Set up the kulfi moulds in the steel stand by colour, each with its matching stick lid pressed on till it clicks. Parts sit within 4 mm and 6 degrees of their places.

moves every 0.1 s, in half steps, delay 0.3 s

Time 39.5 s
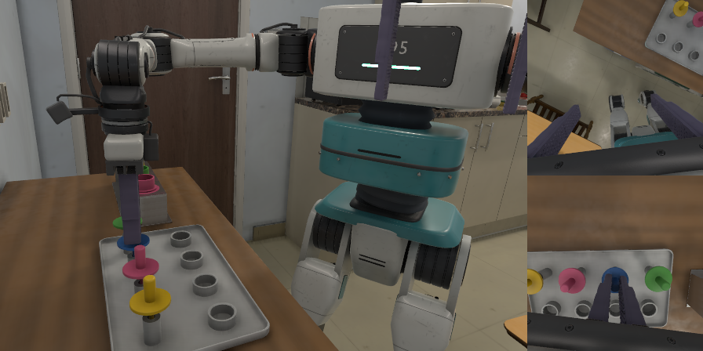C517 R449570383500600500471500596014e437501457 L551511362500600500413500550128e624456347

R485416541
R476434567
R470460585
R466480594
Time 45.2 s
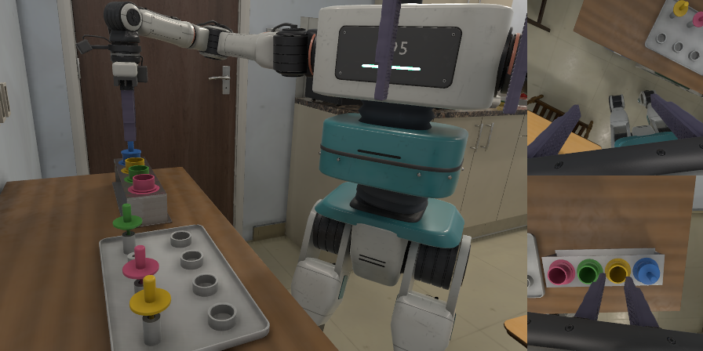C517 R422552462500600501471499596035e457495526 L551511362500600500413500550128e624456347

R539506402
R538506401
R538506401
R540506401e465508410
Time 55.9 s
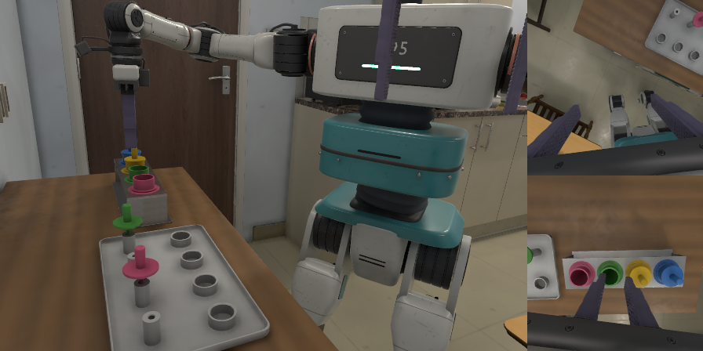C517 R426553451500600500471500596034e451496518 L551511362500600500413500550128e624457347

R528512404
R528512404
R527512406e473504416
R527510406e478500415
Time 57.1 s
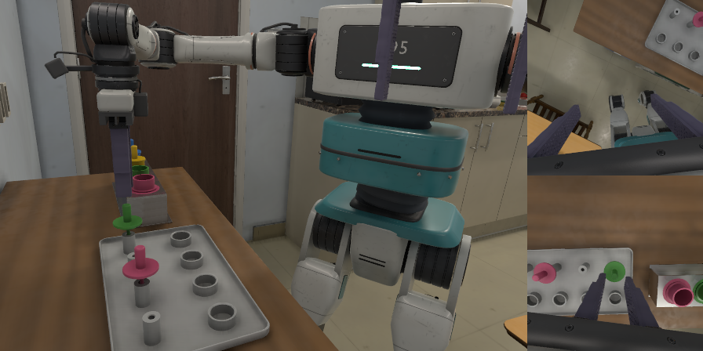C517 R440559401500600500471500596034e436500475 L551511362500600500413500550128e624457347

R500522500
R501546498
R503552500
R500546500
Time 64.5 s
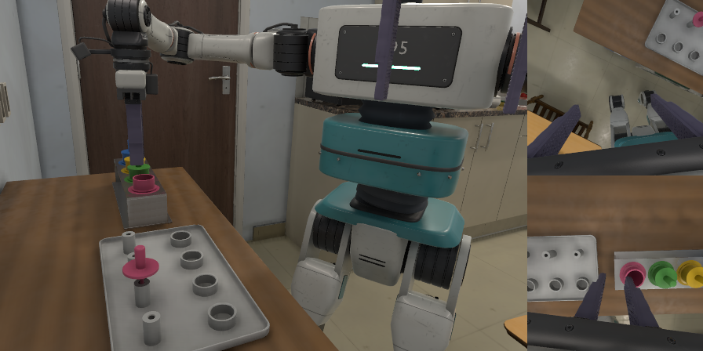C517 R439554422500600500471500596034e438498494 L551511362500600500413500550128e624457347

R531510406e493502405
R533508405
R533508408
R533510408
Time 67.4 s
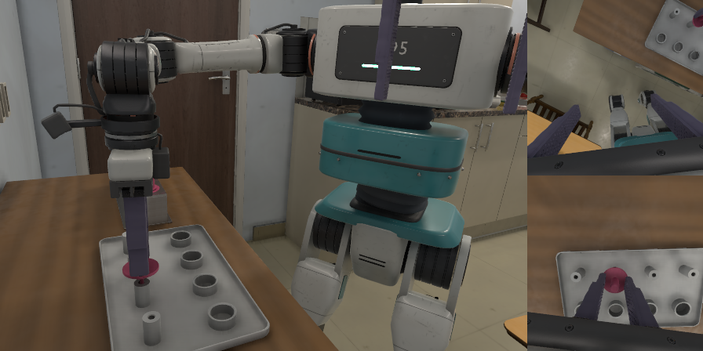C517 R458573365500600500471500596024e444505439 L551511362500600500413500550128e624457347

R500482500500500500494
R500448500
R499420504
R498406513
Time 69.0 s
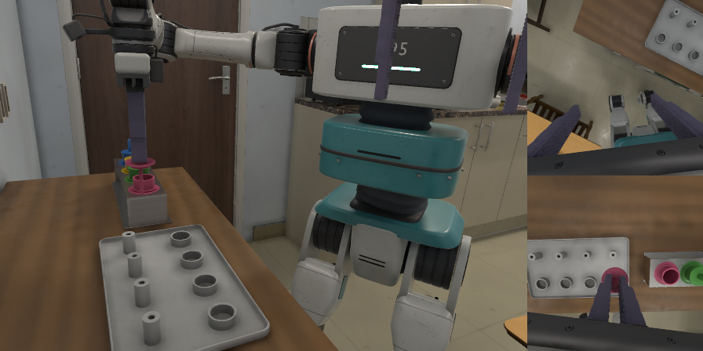C517 R444546411500600499471501596013e437496484 L551511362500600500413500550128e624457347

R474502590
R478502573
R485502548
R493500520
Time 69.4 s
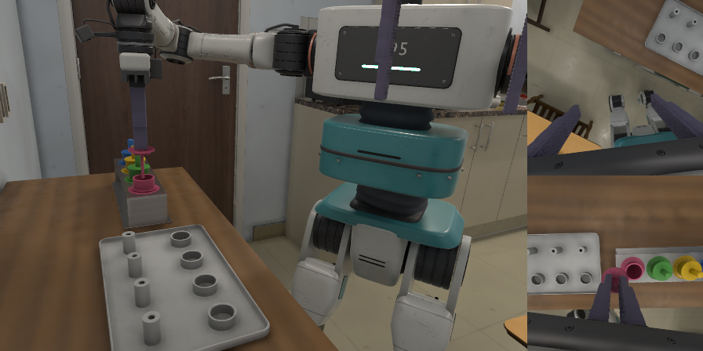C517 R438546433500600499471501596013e443497506 L551511362500600500413500550128e624457347

R499500504
hold
hold
R498526499
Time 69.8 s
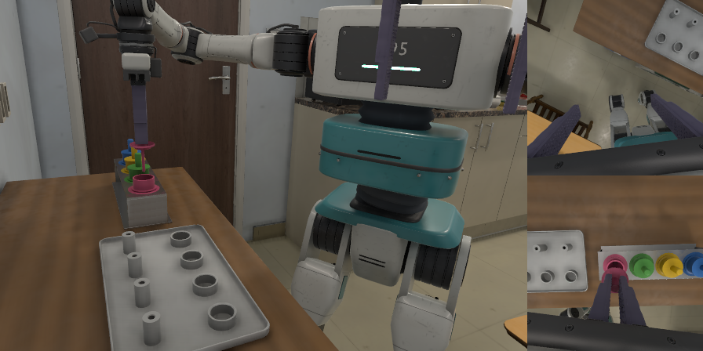C517 R436547439500600500471500596013e446497512 L551511362500600500413500550128e624457347

R497552498
R497560500
R499558502
R500548500
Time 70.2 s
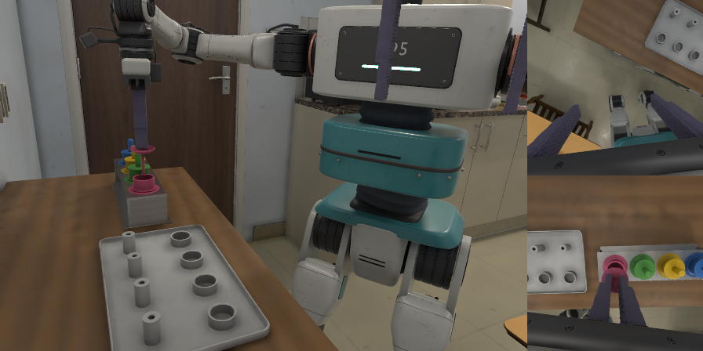C517 R436552439500600500471500596013e446497512 L551511362500600500413500550128e624457347

R500536500
R500526500
R500520500
R500522500
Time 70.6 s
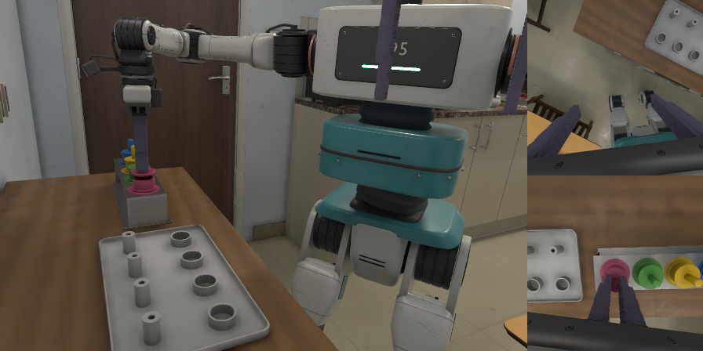C517 R436563439500600500471500596013e447497513 L551511362500600500413500550128e624457347

R500530500500498500500
hold
R500526500
R500514500
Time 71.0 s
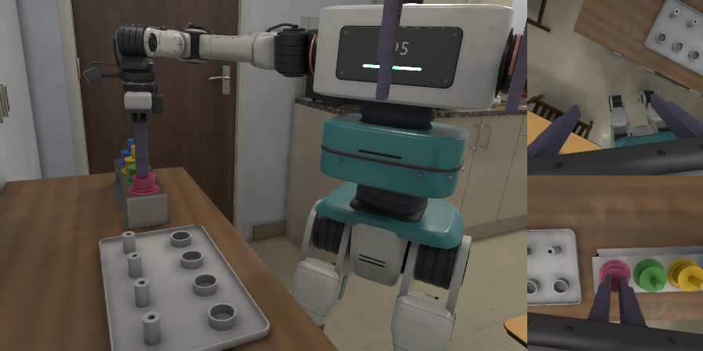C517 R436564439499600500471500596014e447497513 L552511362500600500413500550128e624457347

R500502500
R500500500501500498500
hold
hold
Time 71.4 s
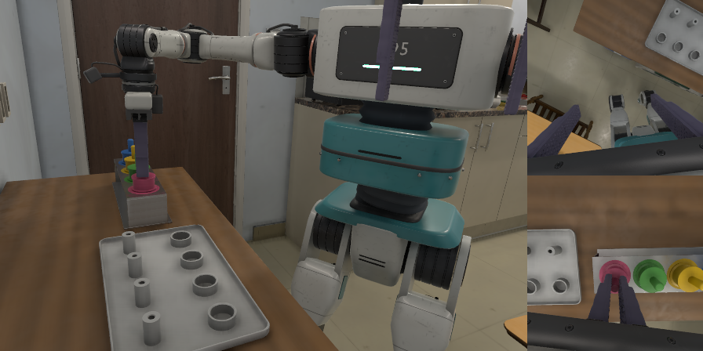C517 R436564439499600500471500596013e447498514 L551511362500600500413500550128e624457347

hold
R500500500500500500537
hold
hold
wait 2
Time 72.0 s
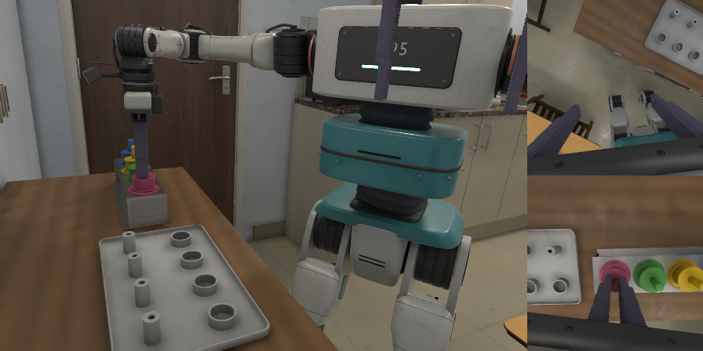C517 R436564439500600500471500596013e447497513 L551511362500600500413500550128e624457347

hold
R500496500
R500470500
R503444502
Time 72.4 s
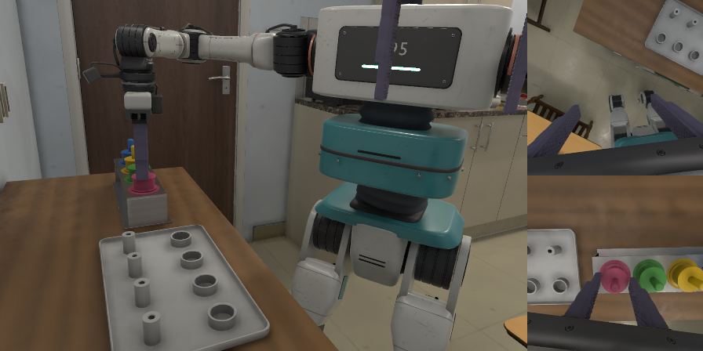C517 R436564439500600500471500596050e447497513 L551511362500600500413500550128e624457347

R509426512
R515420526
R526432546
R533448559e529508541 Le501500498
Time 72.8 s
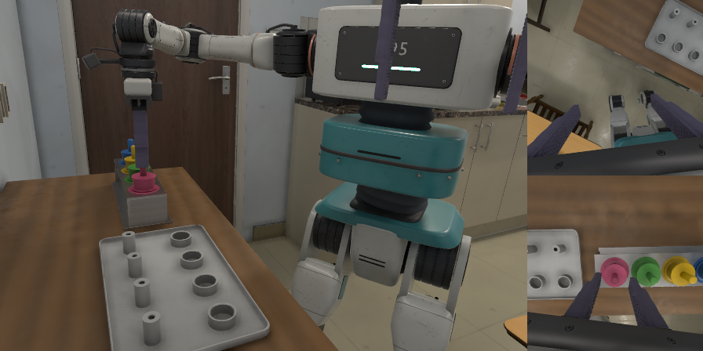C517 R436553440500600500471500596050e448497514 L551511362500600500413500550128e624457347

R533464554
R526478542
R514490525
hold
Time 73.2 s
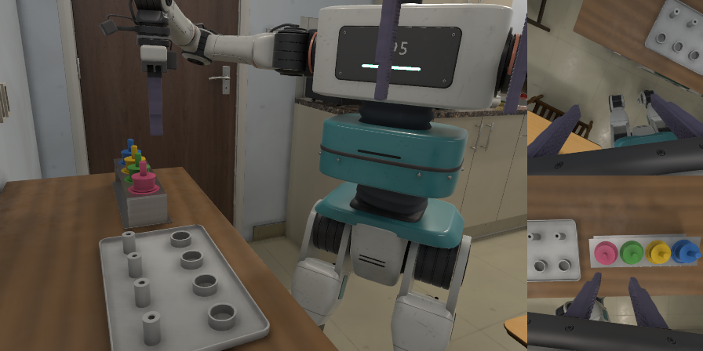C517 R443541451499600499471500596050e453498522 L551511362500600500413500550128e624457347

hold
R500502500
hold
hold
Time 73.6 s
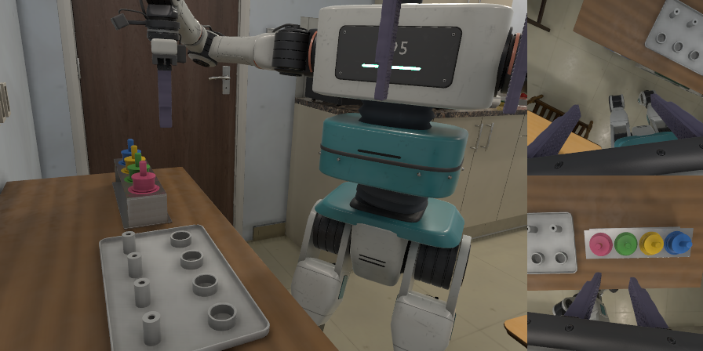C517 R444540454499600500471500596050e455498524 L551511362500600500413500550128e624457347

hold
hold
hold
hold
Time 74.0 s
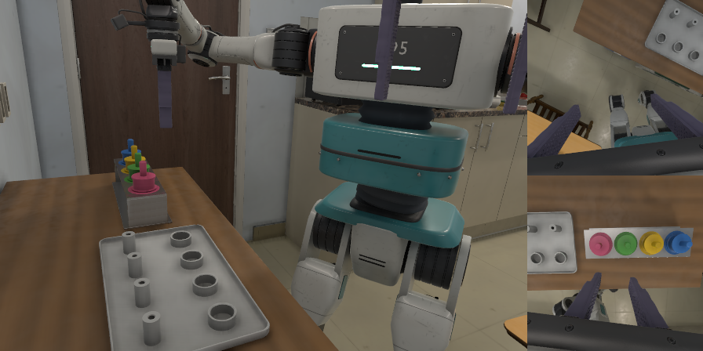C517 R444540454500600500471500596050e455498524 L551511362500600500413500550128e624457347

hold
hold
hold
hold
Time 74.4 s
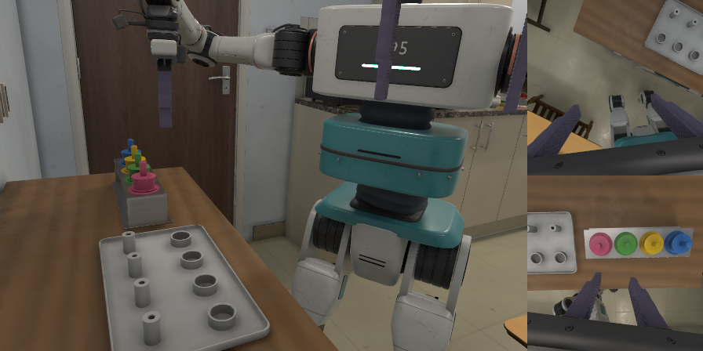C517 R444540454500600500471500596050e455498524 L551511362500600500413500550128e624457347

done
